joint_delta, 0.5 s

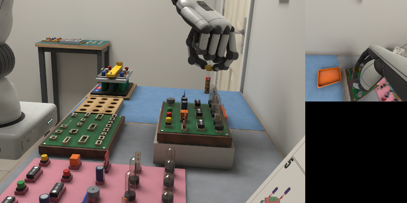R joints -5 10 96 -49 58 45, 689 -24 162, 2 -1 -100, 78 -63 2, 9, tips 24 44 154, 25 85 156, 9 64 89, -14 60 80, -31 59 73. Torso joints 366. Base. Camera 609 -862 338, -8 95 -31, 100 9 4

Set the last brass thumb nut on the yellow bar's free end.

R420338680523472479491t500505497i501494498m500500500r500502499l501499500 B500500500
